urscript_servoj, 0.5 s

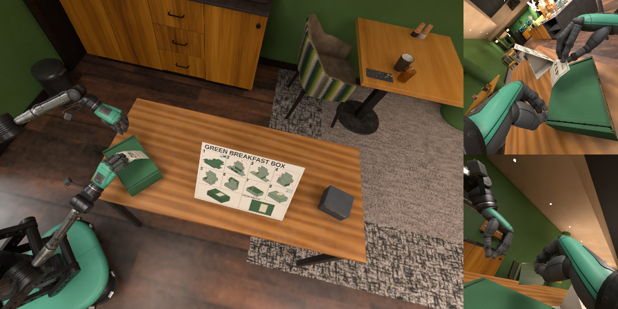R joints 18 -12 -19 107 5 -12 -4, 622 27 175, 84 40 -38, 41 0 91, 0, tips 15 41 124, 22 51 126, 4 58 125, -13 56 121, -27 52 110. L joints 76 34 -41 68 85 -71 -38, 676 163 155, 12 -18 -98, -53 82 -21, 0, tips 15 -36 124, 21 -51 125, 4 -51 125, -13 -52 122, -27 -54 109. Torso joints 182. Base. Camera 664 -568 1065, 35 34 -87, 80 -59 9
servoj([0.3155, -0.2012, -0.3284, 1.8600, 0.0957, -0.2120, -0.0781]) # right
rq_move(255) # right
set_thumb([0.015, 0.041, 0.124]) # right
set_index([0.022, 0.051, 0.126]) # right
set_middle([0.004, 0.058, 0.125]) # right
set_ring([-0.013, 0.056, 0.121]) # right
set_little([-0.027, 0.052, 0.110]) # right
servoj([1.3273, 0.5929, -0.7152, 1.1924, 1.4922, -1.2369, -0.6609]) # left
rq_move(255) # left
set_thumb([0.015, -0.036, 0.124]) # left
set_index([0.021, -0.051, 0.125]) # left
set_middle([0.004, -0.051, 0.125]) # left
set_ring([-0.013, -0.052, 0.122]) # left
set_little([-0.027, -0.054, 0.109]) # left
set_torso([0.182])
set_base([0.000, 0.000, 0.0000])

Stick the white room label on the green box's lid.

servoj([0.2810, -0.1635, -0.3508, 1.7865, 0.0037, -0.0975, 0.0366]) # right
set_thumb([0.016, 0.044, 0.122]) # right
set_index([0.021, 0.047, 0.124]) # right
set_ring([-0.013, 0.055, 0.121]) # right
servoj([1.3109, 0.5506, -0.7449, 1.2283, 1.4464, -1.1923, -0.5992]) # left
set_thumb([0.016, -0.047, 0.122]) # left
set_index([0.021, -0.047, 0.124]) # left
set_middle([0.004, -0.048, 0.124]) # left
set_ring([-0.013, -0.051, 0.121]) # left
set_little([-0.027, -0.053, 0.109]) # left
set_base([0.000, 0.000, -0.0001])
